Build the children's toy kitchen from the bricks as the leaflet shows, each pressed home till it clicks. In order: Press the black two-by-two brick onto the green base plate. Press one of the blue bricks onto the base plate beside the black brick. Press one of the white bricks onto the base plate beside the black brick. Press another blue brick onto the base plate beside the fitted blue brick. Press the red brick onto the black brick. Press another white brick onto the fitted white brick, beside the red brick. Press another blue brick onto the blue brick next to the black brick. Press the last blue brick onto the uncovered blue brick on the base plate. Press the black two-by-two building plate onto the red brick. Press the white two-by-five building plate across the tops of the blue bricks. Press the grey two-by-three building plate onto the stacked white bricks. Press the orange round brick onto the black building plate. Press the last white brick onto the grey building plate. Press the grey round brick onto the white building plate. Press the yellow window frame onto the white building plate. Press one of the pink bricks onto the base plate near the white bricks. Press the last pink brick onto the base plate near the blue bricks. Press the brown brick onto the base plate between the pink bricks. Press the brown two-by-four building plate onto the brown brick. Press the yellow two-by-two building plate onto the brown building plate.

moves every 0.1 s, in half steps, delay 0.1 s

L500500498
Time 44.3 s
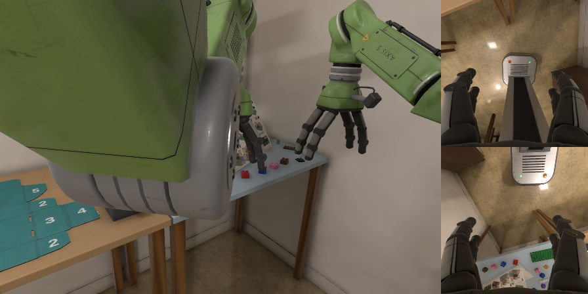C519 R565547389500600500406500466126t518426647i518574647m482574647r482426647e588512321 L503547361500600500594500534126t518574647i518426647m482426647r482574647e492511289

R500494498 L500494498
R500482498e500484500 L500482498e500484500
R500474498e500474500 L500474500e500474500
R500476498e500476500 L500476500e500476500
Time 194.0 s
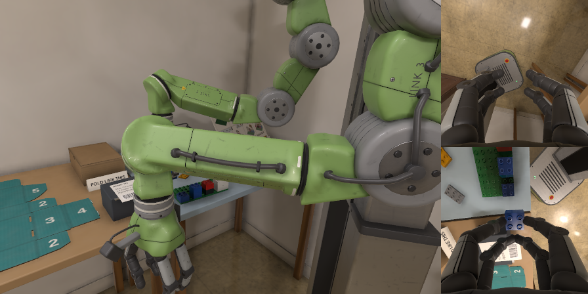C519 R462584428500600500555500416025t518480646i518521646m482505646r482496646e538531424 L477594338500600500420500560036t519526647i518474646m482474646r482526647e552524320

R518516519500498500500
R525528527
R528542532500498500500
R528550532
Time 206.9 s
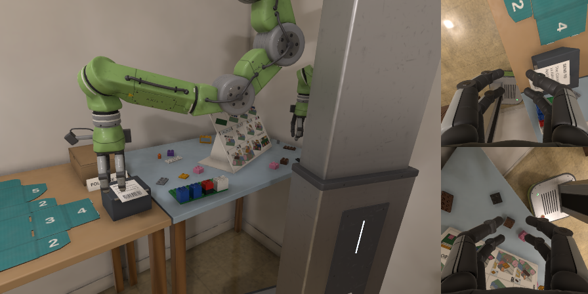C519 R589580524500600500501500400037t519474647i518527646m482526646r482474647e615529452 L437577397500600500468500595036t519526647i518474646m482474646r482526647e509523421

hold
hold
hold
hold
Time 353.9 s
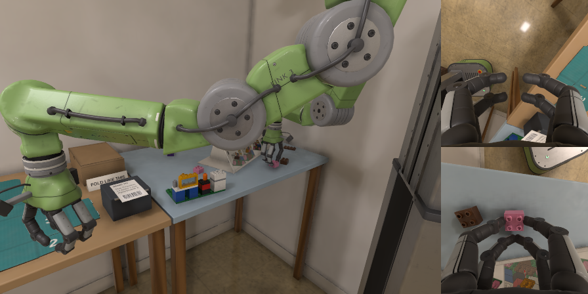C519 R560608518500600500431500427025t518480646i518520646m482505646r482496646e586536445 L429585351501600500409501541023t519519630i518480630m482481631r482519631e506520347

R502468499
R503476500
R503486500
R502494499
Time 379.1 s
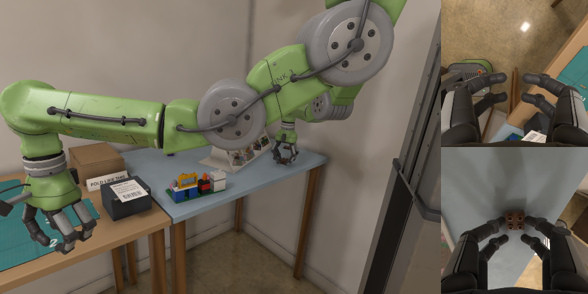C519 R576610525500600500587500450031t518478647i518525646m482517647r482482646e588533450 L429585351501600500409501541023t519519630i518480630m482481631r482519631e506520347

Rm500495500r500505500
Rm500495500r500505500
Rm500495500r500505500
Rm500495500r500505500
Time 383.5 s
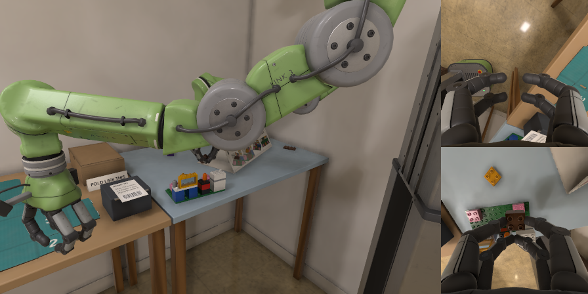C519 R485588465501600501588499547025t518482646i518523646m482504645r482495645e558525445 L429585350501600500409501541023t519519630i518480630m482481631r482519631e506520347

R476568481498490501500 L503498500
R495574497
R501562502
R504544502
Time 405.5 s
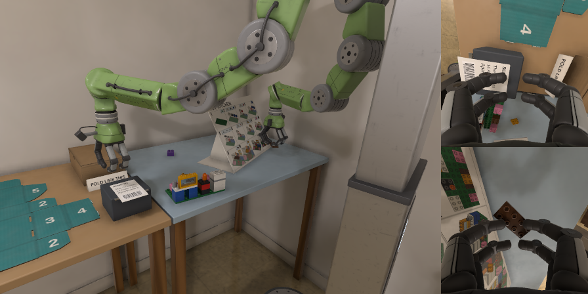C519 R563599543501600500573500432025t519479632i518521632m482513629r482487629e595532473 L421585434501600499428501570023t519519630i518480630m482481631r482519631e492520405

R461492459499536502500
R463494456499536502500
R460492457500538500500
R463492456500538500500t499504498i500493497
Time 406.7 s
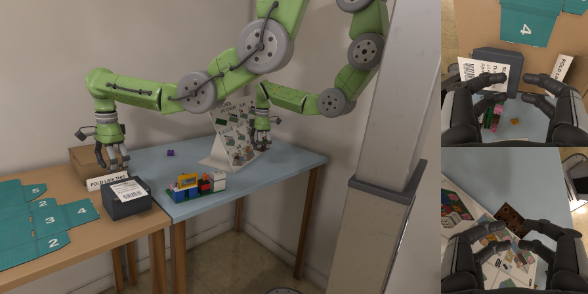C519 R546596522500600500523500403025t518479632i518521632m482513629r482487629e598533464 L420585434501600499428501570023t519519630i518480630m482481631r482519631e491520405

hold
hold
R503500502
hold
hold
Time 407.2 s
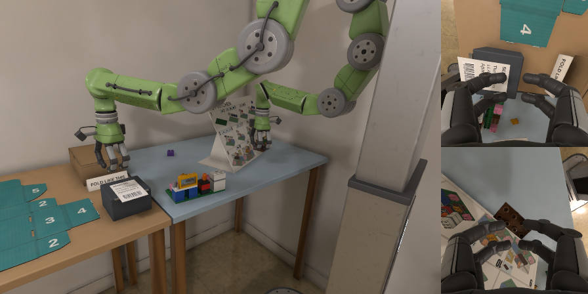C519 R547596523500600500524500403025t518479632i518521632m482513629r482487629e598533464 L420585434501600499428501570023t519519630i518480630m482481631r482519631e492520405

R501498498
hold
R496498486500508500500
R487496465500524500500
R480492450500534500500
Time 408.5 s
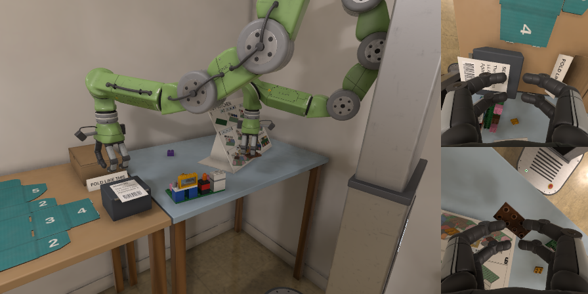C519 R530592492500600501478501402025t518479632i518521632m482513629r482487629e602534460 L420585434501600499428501570023t519519630i518480630m482481631r482519631e491520405

R423486429
R414486440
R407488454
R400492466
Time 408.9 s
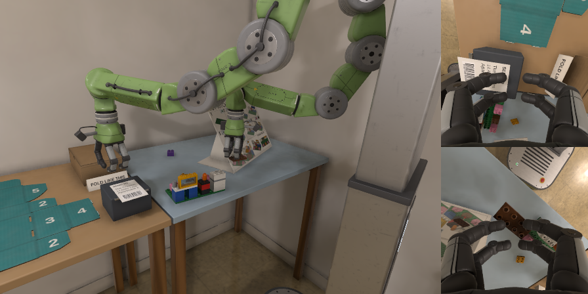C519 R510589476500600500478500402025t518479632i518521632m482513629r482487629e586533463 L420585434501600499428501570023t519519630i518480630m482481631r482519631e492520405

R397500474499500502500
R398510477
R401520476i499493497
R410528476499500502500i499493497
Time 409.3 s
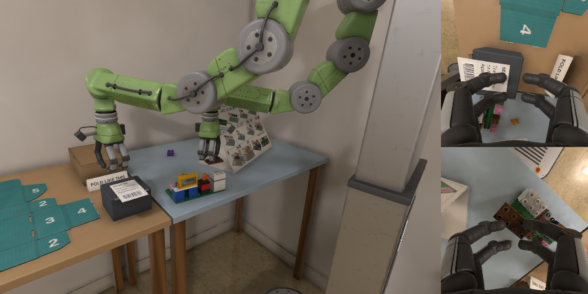C519 R488592470501600500478500402025t518479632i518521632m482513629r482487629e565528464 L420585434501600499428501570023t519519630i518480630m482481631r482519631e492520405

R421538478i499493497
R440544484i499493497
R462546490i498493497
R481540496i498493497
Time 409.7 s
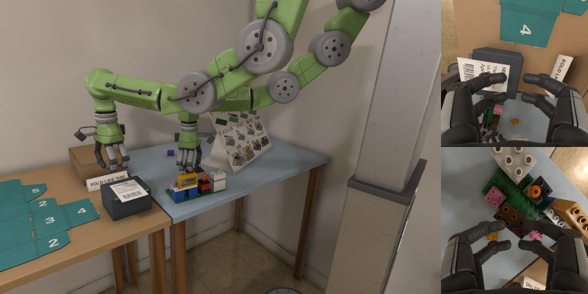C519 R474601466501600500478500403025t518479632i518521632m482513629r482487629e549521463 L420585434501600499428501570023t519519630i518480630m482481631r482519631e492520405

R496530500i498493497
R502518501i498493497
R502508501i498493497
Ri498493497
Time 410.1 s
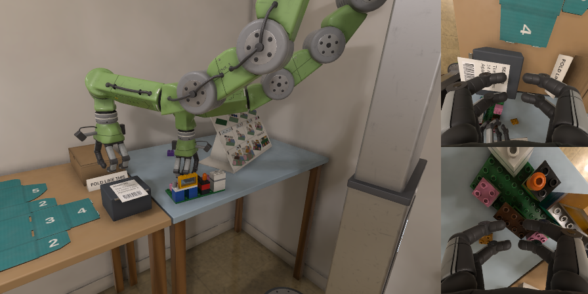C519 R473606466501600500478500403025t518479632i518521632m482513629r482487629e547519463 L420585434501600499428501570023t519519630i518480630m482481631r482519631e492520405

Ri498493497
Ri498493497
Ri498493497
Ri498493497
Ri498493497
Ri498493497
R504498500i498493497
Ri498493497
Ri498493497
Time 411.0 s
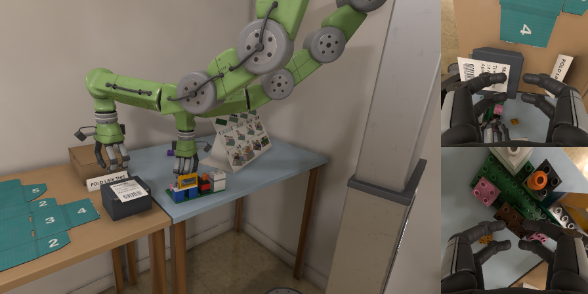C519 R473606466500600500478500402025t518479632i518521632m482513629r482487629e547519463 L420585434501600499428501570023t519519630i518480630m482481631r482519631e492520405

Ri498493497
Ri498493497
Ri498493497
Ri498493497
Ri498493497
Ri498493497
Ri498493497
Ri498493497
Ri498493497
Ri498493497
R502500501497502494500i498493497
R503500499495506488500i498493497
R503500499i498493497
R504502500i498493497
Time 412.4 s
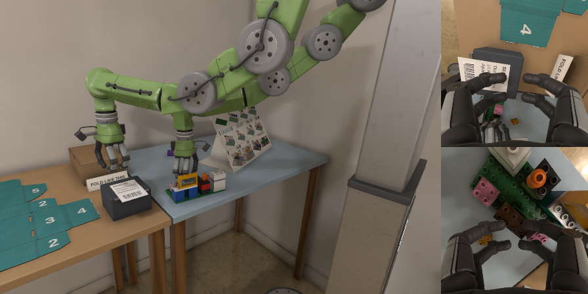C519 R473607466505600498475499403025t518479632i518521632m482513629r482487629e542515464 L420585434501600499428501570023t519519630i518480630m482481631r482519631e492520405

Ri498493497
R504500500i497493497
Ri497493497
R503500499i497493497
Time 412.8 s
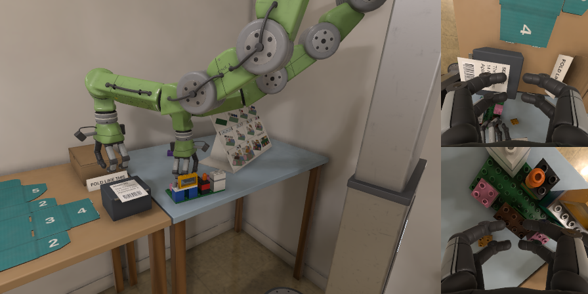C519 R473607466505600498475499403025t518479632i518520631m482513629r482487629e541515464 L420585434501600499428501570023t519519630i518480630m482481631r482519631e492520405

R504500498i497493497
R505500498t501505498i497493497
R506502501i497493497m500499500
Rt500506497i497492497r500501499
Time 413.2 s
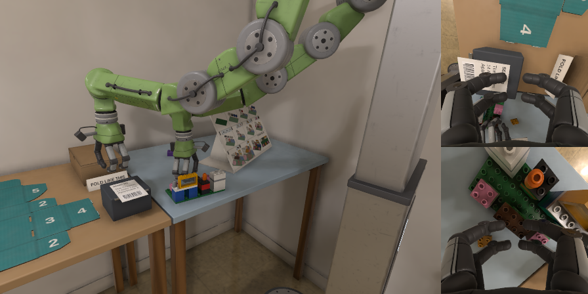C519 R473607466506600498475499403025t518479632i518520631m482513629r482487629e542515464 L420585434501600499428501570023t519519630i518480630m482481631r482519631e492520405

R504506500i497492497
R504512500i497492497
R504516500i497492497
R504518500i497491496m500499499r500501500
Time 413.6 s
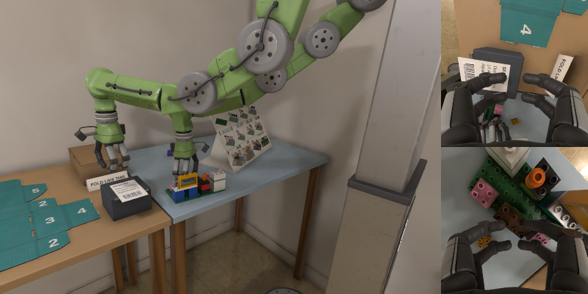C519 R473608466505600498475499403026t518479631i518521631m482512629r482487628e540514464 L421585434501600499428501570023t519519630i518480630m482481631r482519631e492520405

Ri497490497m500498499r500502500
Rt500507498i497488496m500497498r500503499
R507512499i497488497
Ri497488497
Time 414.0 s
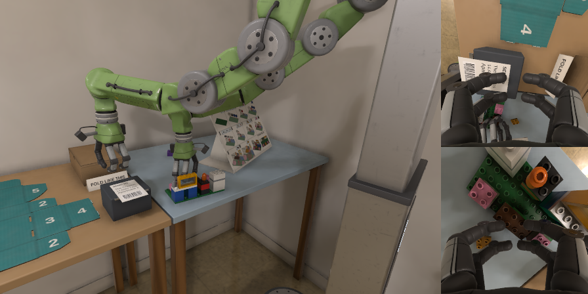C519 R473609466506600498475499403026t518479629i518521630m482510627r482490627e539512464 L421585434501600499428501570023t519519630i518480630m482481631r482519631e492520405

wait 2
R506504501t500504499i500494499
R503498502t500499500i500499500
R503498502i500501500m500501500r500499500
R504498500t500498499i500502499m500502500r500498500
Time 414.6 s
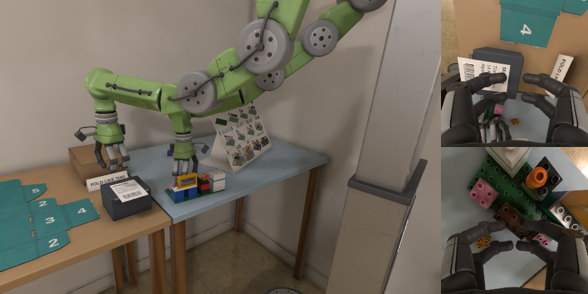C519 R473608466506600498475499403026t518479630i518521630m482510627r482490627e539513464 L420585434501600499428501570023t519519630i518480630m482481631r482519631e492520405

Rt500497500i500503500m500503500r500497500
Rt500497500i500504500m500504500r500496500
Rt500496500m500504500r500496500
Ri500501500
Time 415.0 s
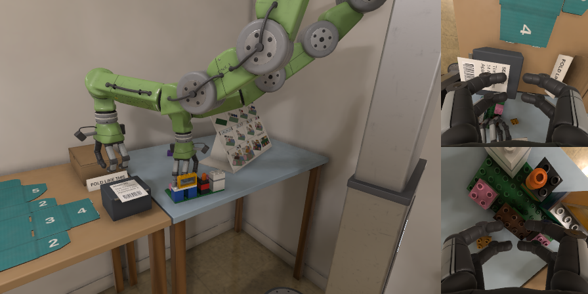C519 R473609466506600498475499403031t518476629i518524630m482512627r482488627e540514464 L420585434501600499428501570023t519519630i518480630m482481631r482519631e492520405

Rt500499500i500499500m500505501r500495501
Rm500505501r500495501
R503496499t500502501m500507502r500493502 L503498502
R503488499m500506502r500494502 L507498504500504500500
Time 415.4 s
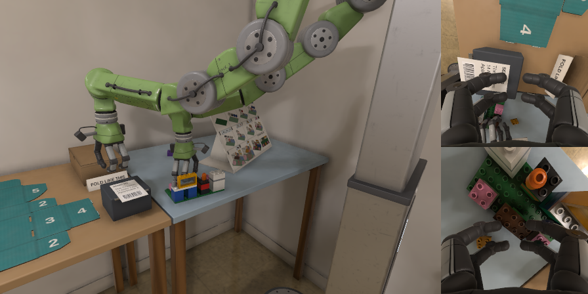C519 R473609466506600498475499403034t518474629i518524630m482517627r482483628e540514464 L420585434501600499428501570023t519519630i518480630m482481631r482519631e492520405

R504478500i500500501m500505502 L513498510500508500500
R511460501m500503502 L520500521500512500500
R518444501r500498501 L528502532500520500500
R539434499r500499501 L538502542501528503500
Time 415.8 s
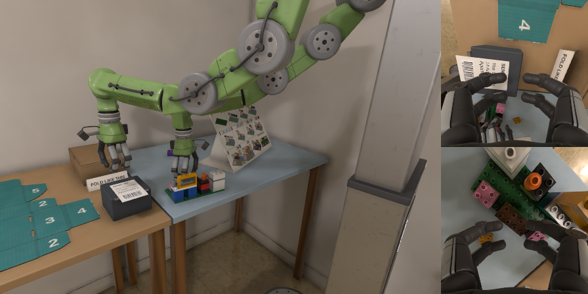C519 R474602466505600498475499403033t518476630i518524631m482523630r482477630e546518464 L423586437501600499434501575023t519519630i518480630m482481631r482519631e494520406

R564430497501500503500 L545502551501532503500
R590444496 L551504556500536500500
R604462495501500503500 L553504557500538500500
R604476495502500501500 L552504559500538500500
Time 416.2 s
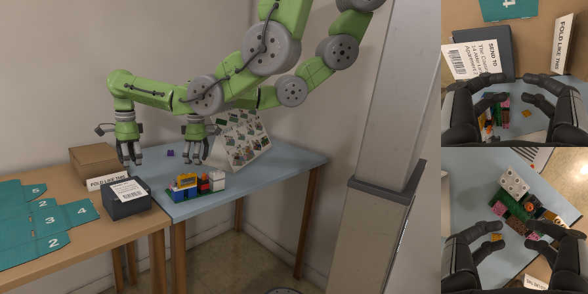C519 R488589465503600498475499403032t518476630i518524631m482524631r482476631e567528463 L432587448500600499454501589023t519519630i518480630m482481631r482519631e499522410

R595480494502500501500 L549506560503538499500
R579484494502500501500 L550516558503538499500
R564488497502500501500 L550524558500536500500
R547492499 L550528558500538500500
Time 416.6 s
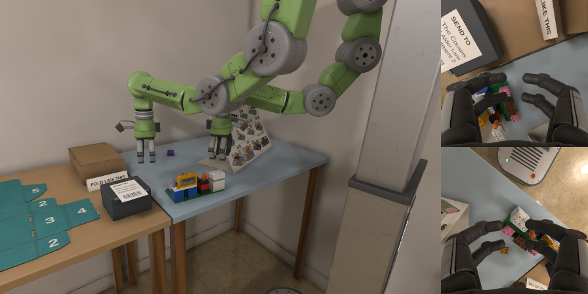C519 R507585465500600499475499403032t518476630i518524631m482524631r482476631e585532462 L443590461500600499482501598023t519519630i518480630m482481631r482519631e503523414

R531496499 L550528558503538499500
R517498498 L550528558503538499500
L549530555502536501500
L546528553502534501500
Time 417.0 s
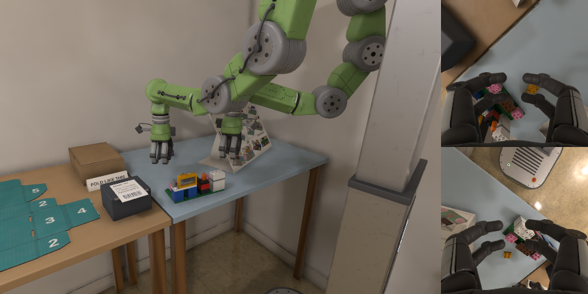C519 R512584464500600500475500403032t518476630i518524631m482524631r482476631e589532461 L453596474500600499510501599023t519519630i518480630m482481631r482519631e506523420

R503500499 L544526548500532500500
L536520541503526499500
L530516533503522499500
L522512522502516501500
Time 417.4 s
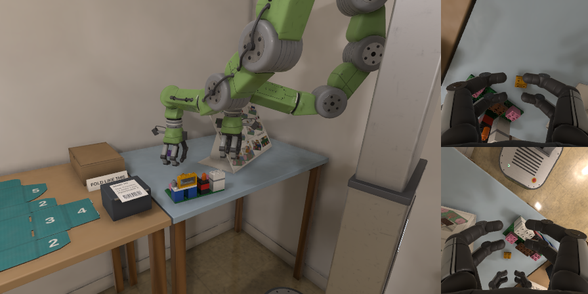C519 R512584465500600500475500403032t518476630i518524631m482524631r482476631e589532461 L462602485500600500532500595023t519519630i518480630m482481631r482519631e507522425

L514506512500510500500
L506502506
hold
L503500499
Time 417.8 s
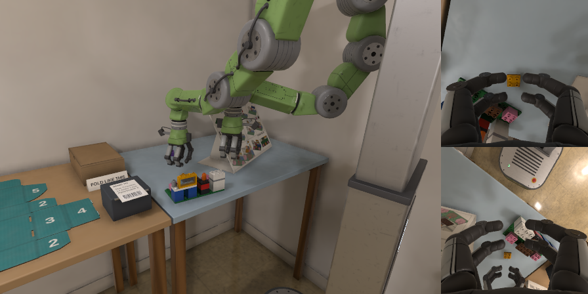C519 R513584465500600500475500403032t518476630i518524631m482524631r482476631e589532461 L464603488500600499538500592023t519519630i518480630m482481631r482519631e507521427

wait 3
L501498498
hold
R499500497 L499498497
hold
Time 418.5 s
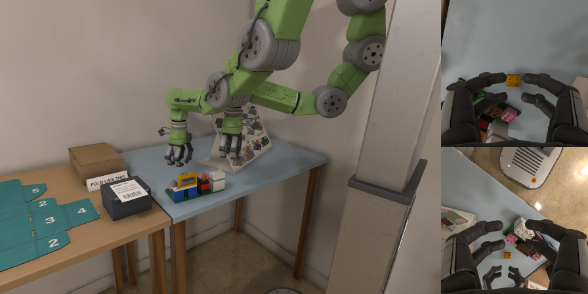C519 R512584464500600500475500403032t518476630i518524631m482524631r482476631e588532461 L464603488500600500538500593023t519519630i518480630m482481631r482519631e507521427

hold
hold
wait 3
L501504498
L501512498
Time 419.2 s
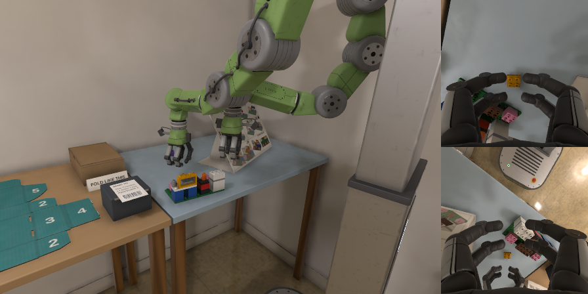C519 R512584464500600500475500403032t518476630i518524631m482524631r482476631e588532461 L464603487500600500538500593023t519519630i518480630m482481631r482519631e507521427

L502522497502502501500
L502532497
L502536497
L501532498
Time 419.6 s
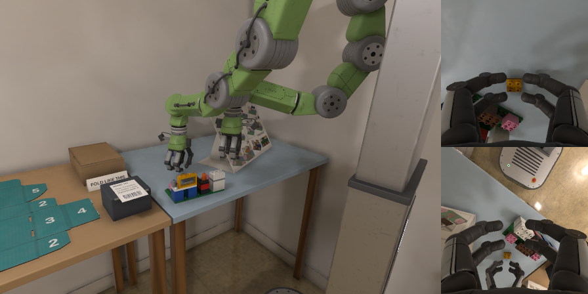C519 R512584464500600500475500403032t518476630i518524631m482524631r482476631e588532461 L464610487500600500539500592023t519519630i518480630m482481631r482519631e506521428

L501524498
L503514499
L503506499
hold
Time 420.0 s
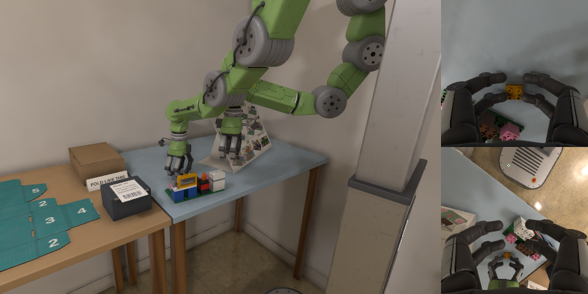C519 R512584464500600500475500403032t518476630i518524631m482524631r482476631e588532461 L464614487500600500539500592023t519519630i518480630m482481631r482519631e505521429

hold
L501498498t500497500i500502500m500503500r500497500
Lt500495500i500505500m500505500r500495500
Lt500495500r500495500
Lt500496500i500505500m500505500r500495500
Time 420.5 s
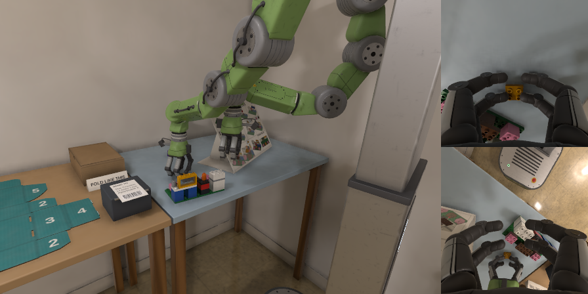C519 R512584464500600500475500403032t518476630i518524631m482524631r482476631e588532461 L464614487500600500539500592015t519515630i518484630m482484631r482517631e505521429

Lt500497500i500504500m500500499r500500499
Lt500502499i500501499m500503498r500497498
Lt500500498i500503498m500506496r500494496
Lt500498497i500506496m500509495r500490495
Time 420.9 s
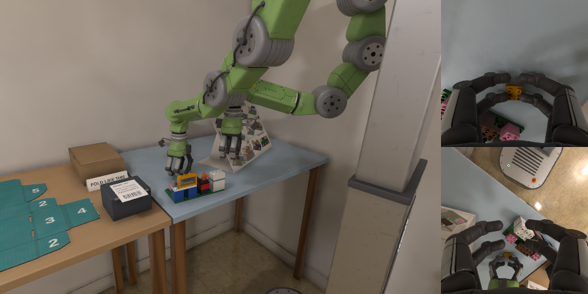C519 R512584464500600500475500403032t518476630i518524631m482524631r482476631e588532461 L464615487500600500539500592011t519514630i518487629m482484631r482516631e505521429

Lt500497498m500510495
Li500504498
hold
hold
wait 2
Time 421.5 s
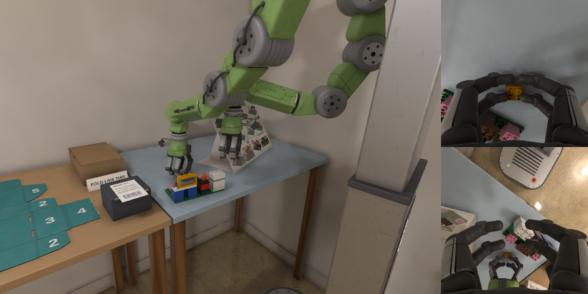C519 R512584464500600500475500403032t518476630i518524631m482524631r482476631e588532461 L464615487500600500539500592003t519511628i518493626m482484631r482516631e505521429

hold
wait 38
L503494499
L503486499
L501476498
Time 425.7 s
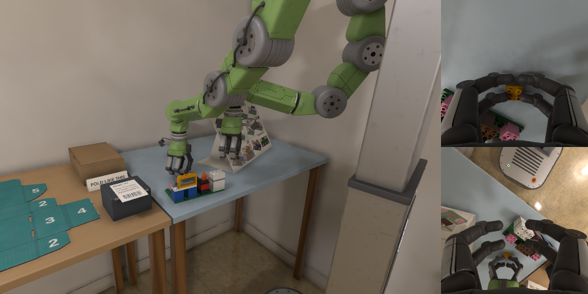C519 R512584464500600500475500403032t518476630i518524631m482524631r482476631e588532461 L464614487500600500539500592003t519511628i518493626m482484631r482516631e505521429

L501470498
L501468498
L501468498
L501476498
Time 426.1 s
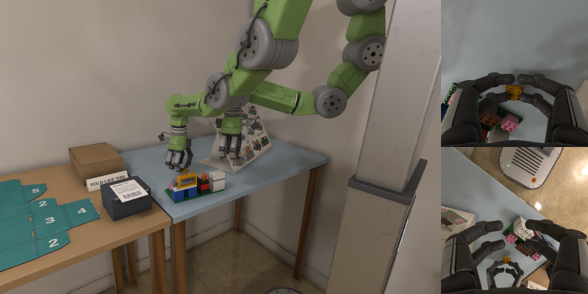C519 R512584464500600500475500403032t518476630i518524631m482524631r482476631e588532461 L464607487500600500539500592003t519511628i518493626m482484631r482516631e507522426

L503484499
hold
hold
L500498500
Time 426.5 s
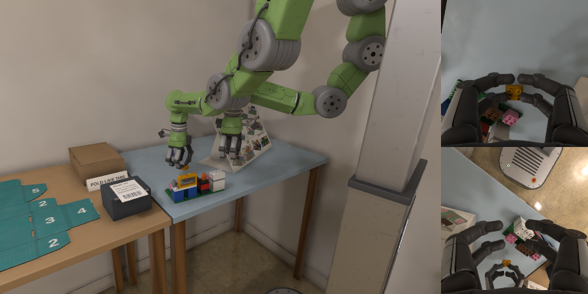C519 R512584464500600500475500403032t518476630i518524631m482524631r482476631e588532461 L464605487500600500539500592003t519511628i518493626m482484631r482516631e507522426

hold
hold
hold
hold
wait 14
